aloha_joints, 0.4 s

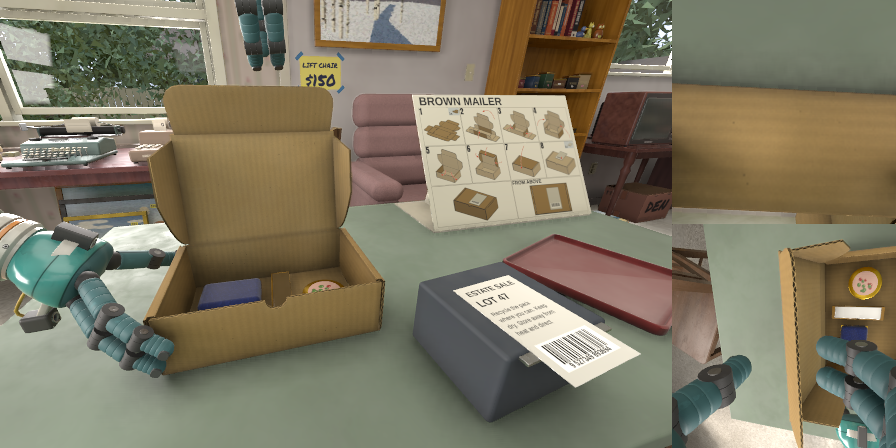R joints 130 42 -90 81 -82 85 67, 577 -42 307, 30 -9 -95, -95 1 -30, 43, tips 0 -31 145, 12 30 147, -12 30 146. L joints 65 57 -63 85 -49 46 9, 508 79 36, 0 -84 -54, 100 0 0, 126, tips 0 88 137, 12 -86 138, -12 -89 137. Torso joints 437. Base. Camera 193 -24 250, 89 -24 -39, -26 -97 0
[1.142, 0.989, -1.098, 1.483, -0.853, 0.803, 0.152, 1.00, 0.000, 0.088, 0.137, 0.012, -0.086, 0.138, -0.012, -0.089, 0.137, 2.273, 0.735, -1.562, 1.419, -1.440, 1.487, 1.167, 0.34, 0.000, -0.031, 0.145, 0.012, 0.030, 0.147, -0.012, 0.030, 0.146, 0.437, 0.000, 0.000, 0.000]

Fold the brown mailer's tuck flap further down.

[1.142, 0.990, -1.098, 1.483, -0.853, 0.803, 0.153, 1.00, 0.000, 0.086, 0.138, 0.012, -0.084, 0.140, -0.012, -0.085, 0.139, 2.262, 0.734, -1.566, 1.418, -1.447, 1.477, 1.166, 0.29, 0.000, -0.026, 0.145, 0.012, 0.026, 0.146, -0.012, 0.026, 0.146, 0.437, 0.000, 0.000, 0.000]
